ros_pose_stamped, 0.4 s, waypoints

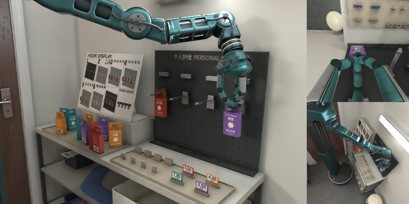R 683 -126 256, 7 10 -99, -11 99 9, 0, tips 0 -8 152, 6 3 153, -9 5 153. Base. Camera 265 -838 427, 22 95 -21, 97 -23 0
pose: {position: {x: 0.6830, y: -0.1265, z: 0.2561}, orientation: {x: -0.055, y: 0.997, z: 0.046, w: 0.037}}
gripper: {position: 0.0003}
thumb: {thumb_x: 0.0000, thumb_y: -0.0079, thumb_z: 0.1518}
index: {index_x: 0.0056, index_y: 0.0032, index_z: 0.1526}
middle: {middle_x: -0.0094, middle_y: 0.0054, middle_z: 0.1528}
base: {forward: 0.0000, left: 0.0000, turn_left: 0.000}

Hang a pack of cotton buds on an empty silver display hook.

pose: {position: {x: 0.6882, y: -0.1235, z: 0.2553}, orientation: {x: -0.055, y: 0.996, z: 0.052, w: 0.050}}
gripper: {position: 0.0000}
thumb: {thumb_x: 0.0000, thumb_y: -0.0007, thumb_z: 0.1480}
index: {index_x: -0.0055, index_y: -0.0030, index_z: 0.1454}
middle: {middle_x: 0.0037, middle_y: -0.0021, middle_z: 0.1449}
base: {forward: 0.0004, left: 0.0000, turn_left: 0.000}
